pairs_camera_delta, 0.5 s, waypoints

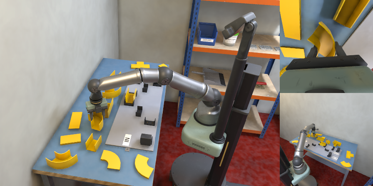R -240 146 1378, -4 82 58, 92 -20 34, 55. Base. Camera 980, 3 -82 -58

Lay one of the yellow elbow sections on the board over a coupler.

position x=+63 y=-86 z=+23 rotation rx=-0.7 ry=+11.4 rz=+7.5 grip=-8 | base forward=+0 left=+0 turn_left=+0.0
